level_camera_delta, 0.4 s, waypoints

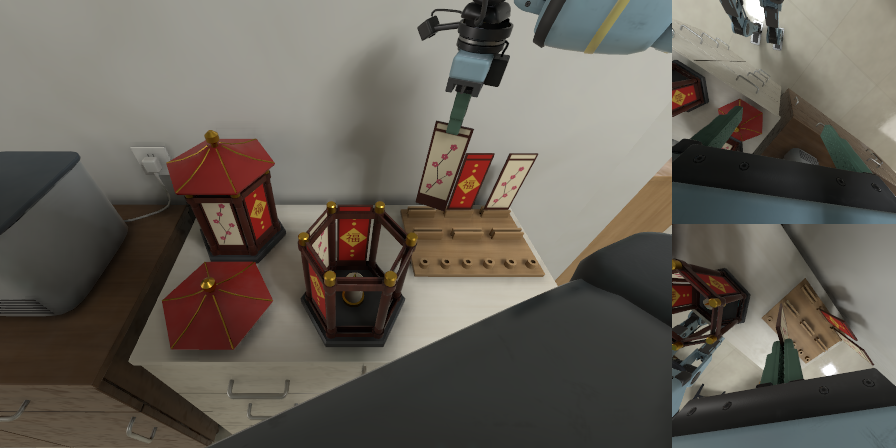R 207 249 484, 0 100 1, 47 -1 88, 4. L -299 207 49, 0 100 0, -92 0 -39, 110. Base. Head -23 46. Camera 578, 0 72 70, 100 0 0

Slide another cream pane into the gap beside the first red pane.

R410430393499555501496 L500500500500500500500 B500500500 E501500
